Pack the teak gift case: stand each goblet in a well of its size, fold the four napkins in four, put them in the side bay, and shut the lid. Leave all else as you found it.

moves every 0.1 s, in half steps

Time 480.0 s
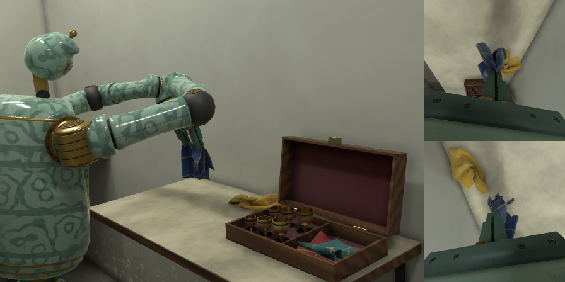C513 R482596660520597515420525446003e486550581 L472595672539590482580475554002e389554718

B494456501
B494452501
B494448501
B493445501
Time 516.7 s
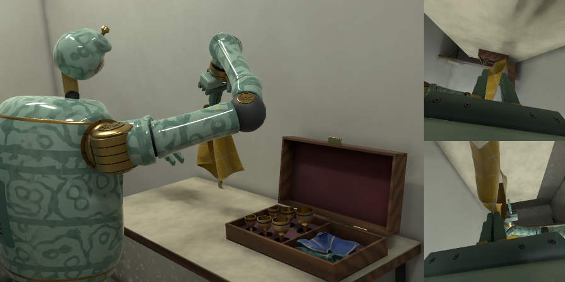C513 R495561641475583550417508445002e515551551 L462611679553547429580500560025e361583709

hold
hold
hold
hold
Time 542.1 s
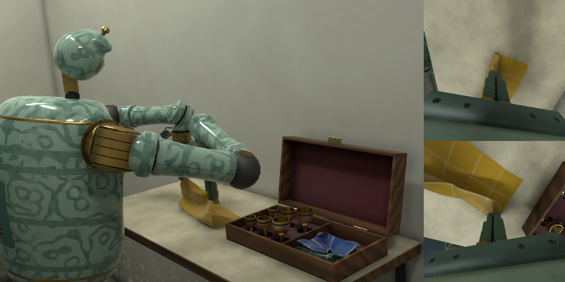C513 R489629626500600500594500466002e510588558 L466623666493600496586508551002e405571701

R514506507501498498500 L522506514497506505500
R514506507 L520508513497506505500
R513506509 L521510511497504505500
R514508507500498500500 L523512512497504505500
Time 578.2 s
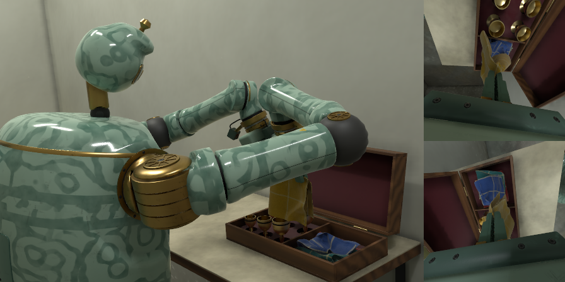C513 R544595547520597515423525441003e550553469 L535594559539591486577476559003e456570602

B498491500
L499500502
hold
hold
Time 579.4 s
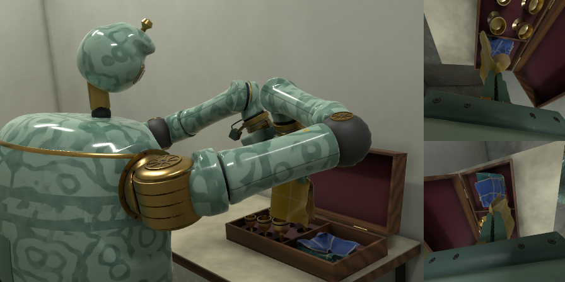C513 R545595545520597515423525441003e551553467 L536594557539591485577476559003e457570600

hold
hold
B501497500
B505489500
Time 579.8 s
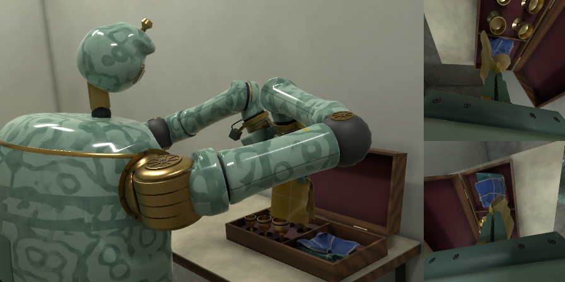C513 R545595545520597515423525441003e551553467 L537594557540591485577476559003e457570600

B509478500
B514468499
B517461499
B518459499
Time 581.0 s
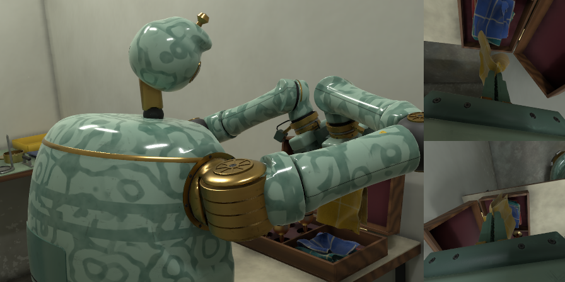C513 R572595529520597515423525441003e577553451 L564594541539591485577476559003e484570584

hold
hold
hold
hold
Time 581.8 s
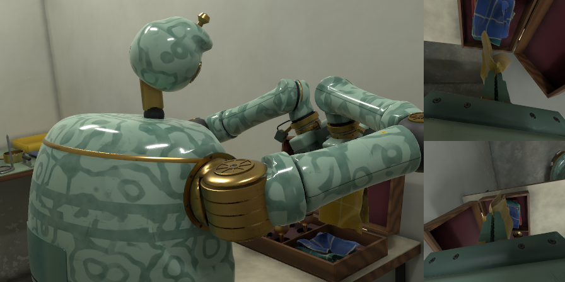C513 R573595529520597515423525441003e577553451 L564594541539591485577476559003e484570584

hold
hold
hold
hold
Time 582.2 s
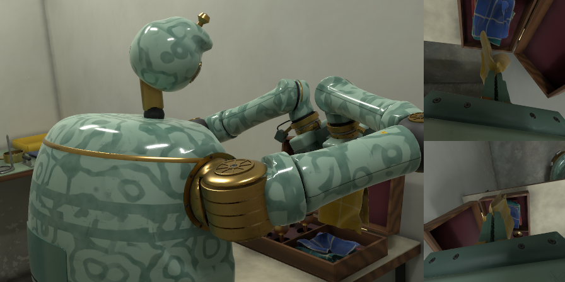C513 R573595529520597515423525441003e577553451 L564594541539591485577476559003e484570584

hold
R502500501 L502500501
R504500505 L504500505
R511502510 L511500510
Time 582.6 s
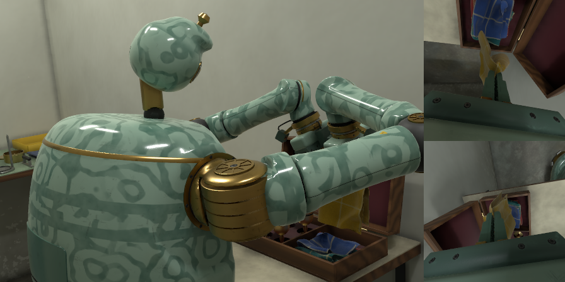C513 R573595529520597515423525441003e577553451 L565594542539591485577476559003e484570584

R518502514 L515502514
R522502518 L522504518
R523504521 L526504520
R525504522 L525502522
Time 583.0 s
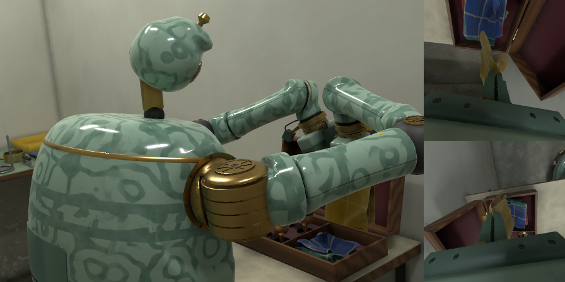C513 R578596534520597515423525441003e577554454 L570595546539591485577476559003e486570583

R526502520 L525502522
R524502519 L525504522
R526504520 L525504522
R525504522 L525504522
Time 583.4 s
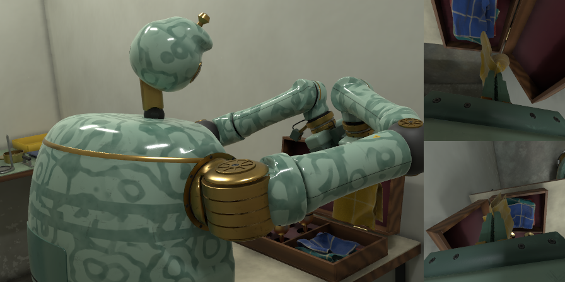C513 R584597538520597515423525441003e575556458 L575596551539591485577477559003e488570580

R525502522 L525502522
R526502520 L526502520
R527504518 L527502518
R528504512 L528504512
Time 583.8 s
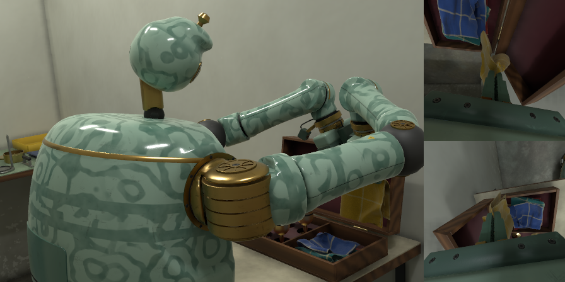C513 R590598543520597515423525441003e574558463 L581597555539591485577476559003e491570577

R531502505 L529502504
R530500493 L530500493
R527500482 L529500483
R523500476 L523498476
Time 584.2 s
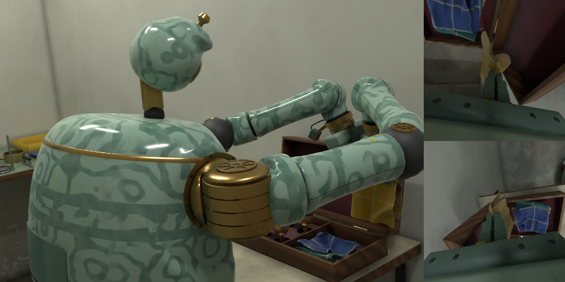C513 R596599541520597515423525441003e574559463 L587598553539591485577476559003e496568570

R523498473 L521498472
R521498472498500499500 L521498472
R522498471 L521498472
R519500472 L518498473
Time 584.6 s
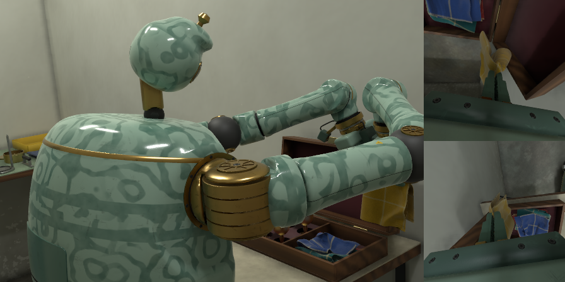C513 R601599535520597515423525441003e576559458 L592598548539591485577476559003e500566564

R519498472 L519498472
R519498472 L521498472
R521498472 L521498472
R519500476 L517498475
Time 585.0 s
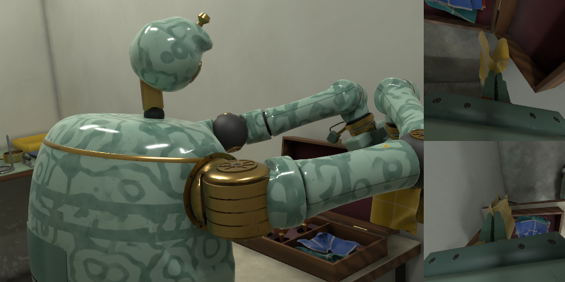C513 R605599529520597515423525441003e578560453 L597598542539591485577476559003e504563555

R515500479 L515498479
R510498485 L509498487
R505498489 L505498491
hold
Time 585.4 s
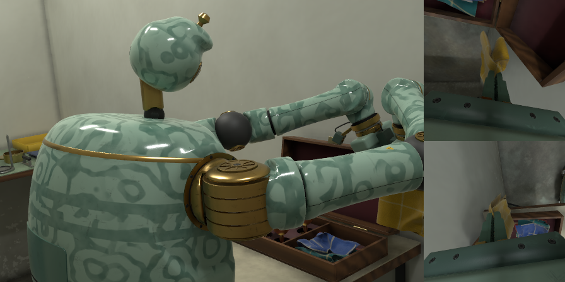C513 R608599526520597515423525441003e578560450 L599598539539591485577476559003e506561550

hold
hold
hold
hold
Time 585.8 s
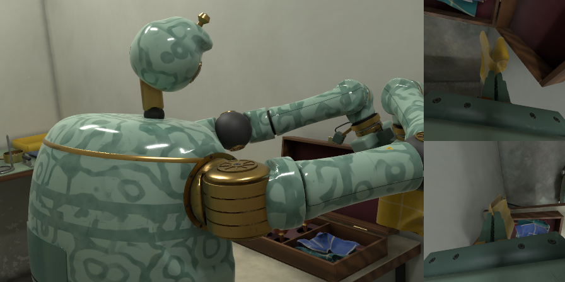C513 R608599527520597515423525441003e578560450 L599598539540591485577476559003e506561550

hold
hold
hold
hold
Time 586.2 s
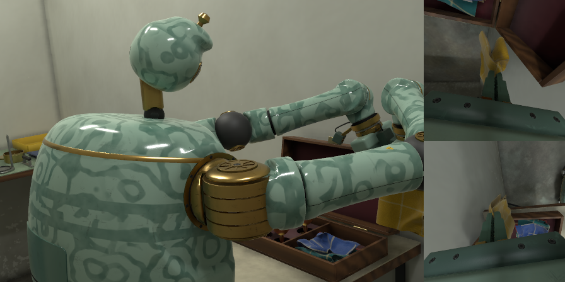C513 R608599527520597515423525441003e578560450 L599598539540591485577476559003e506561550

R500498496 L500498496
R501498489 L500498491
R498498481 L497498483
R493500478 L493500478
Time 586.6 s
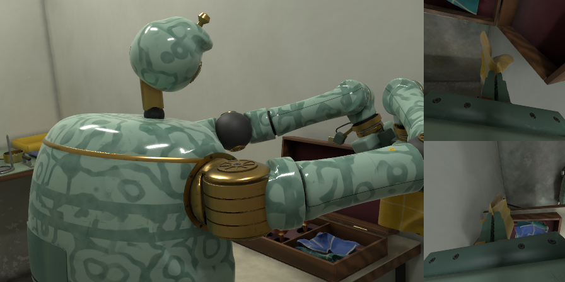C513 R607599524520597515423525441003e579560448 L599598537540591485577476559003e506561549

R480500483 L480500483
R467500490 L466500492
R459500497 L459500497
R460500500 L459500501
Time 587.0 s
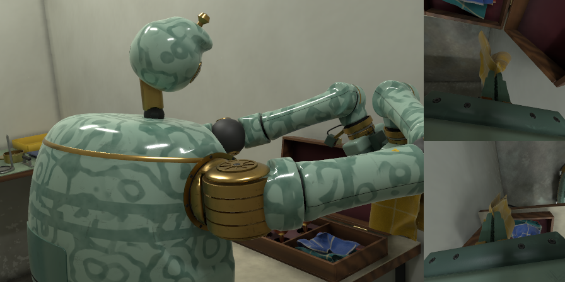C513 R601599522520597515423525441003e580560444 L592598535540591485577476559003e503567558

R463502506 L459502506500500500500
R466502514503500499500 L462504512501500498500
R468502522504500497500 L468502522502500496500
R470502527502500496500 L470502527504502497500
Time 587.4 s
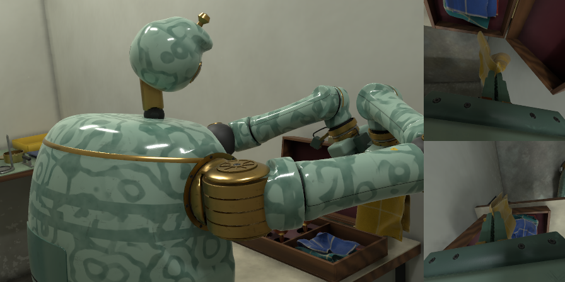C513 R594600525521596516424527441003e579560445 L585599538542590486576474559003e497571568

R474502529502500496500 L472502528504502497500
R473502531505500496500 L473504531
R473504531505500496500 L475502532502500496500
R476504530502500496500 L476502530502500496500
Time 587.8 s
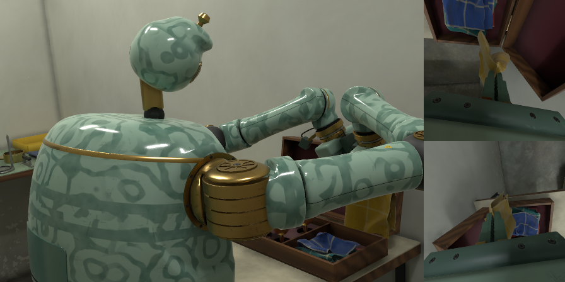C513 R588601532525595518424530442003e578560450 L579599545544589488576470558003e492574575

R476502530502500496500 L474502529504500497500
R476502530505500496500 L474504529504500497500
R474502529505500496500 L476502530504500497500
R474502529503500495500 L476502530502500496500
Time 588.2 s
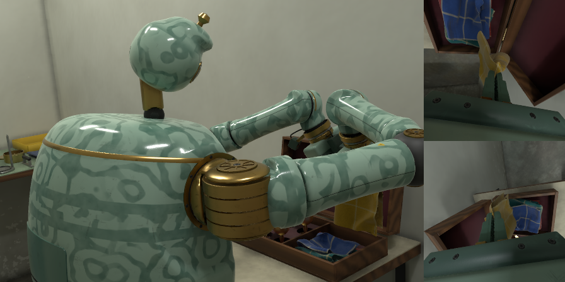C513 R583601539527594520425534443003e577560456 L574600551546588490575467557003e486576581

R476502530502500496500 L476502530502500496500
R476502530504500497500 L474504529504500497500
R477502527504500497500 L477502527504500497500
R479502523504500497500 L481502524502500496500
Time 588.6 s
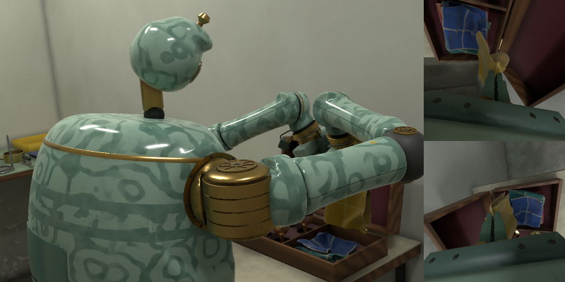C513 R578602545529593522426537444003e574560462 L569601558548587492574464557003e480578587

R485500517502500496500 L486500518
R491500509 L491500509501500498500
L495500502
hold
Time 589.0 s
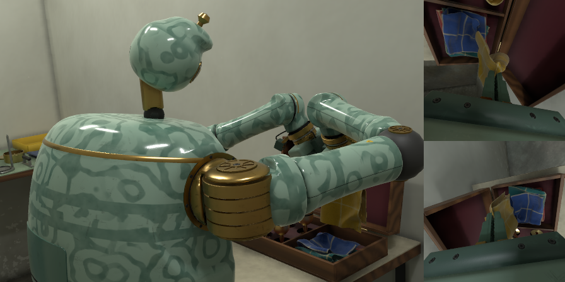C513 R577602547531593522426538444003e573560464 L568601560550587492574463557003e477579589

hold
hold
hold
hold
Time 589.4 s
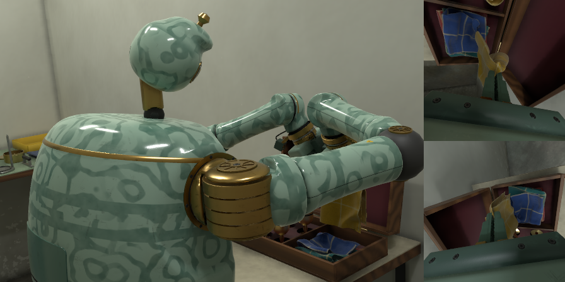C513 R577602547531593522426538444003e573560464 L568601560549587492574463557003e477579589

hold
hold
R499500502501500498500 L500500500503500499500
R502502505504500497500 L501502503504500497500
R504506506505500494500 L504506506503500495500
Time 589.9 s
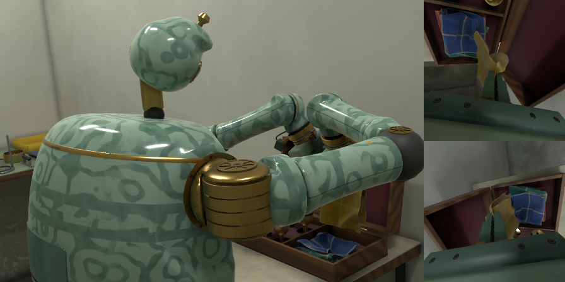C513 R577603547531592523427539444003e573561464 L568602560550586494573462556003e477579589

R506510510506500492500 L505510512505500491500
R507514513507500490500 L506512514508500488500
R508514515508500488500 L508514515510500489500
R508514515509500487500 L509516513510500489500
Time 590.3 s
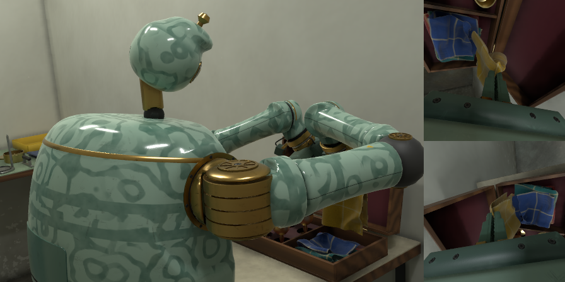C513 R579606550538588528430547446003e573564465 L569604563556583498570454554003e475583589

R509514513509500487500 L509518513508500488500
R507518513510498489500 L507518513508500488500
R505518512507498490500 L506518510507500490500
R505520507 L504520506
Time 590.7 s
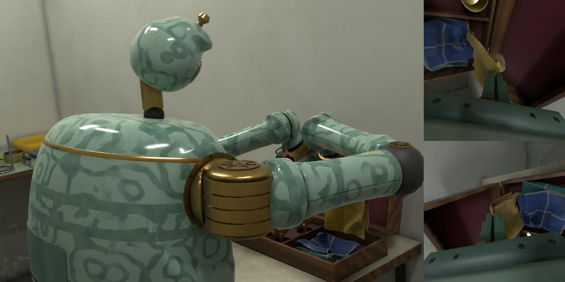C513 R581610553545583533434556449003e573568465 L571608565562578502567445551003e473587589

R503522504 L502522505502500496500
R502522501 L501522503
R498522499 L498522499
R493520496 L494520495
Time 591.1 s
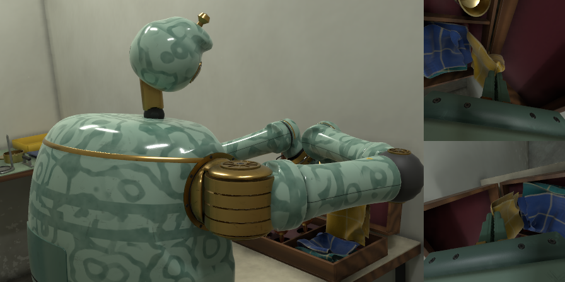C513 R581615554545583533435556449003e572571465 L572613566563577503566444551003e471590589

R490518493502500501500 L490518493
R488514489 L485516490
R484512487 L482512486
R480510486 L482510486
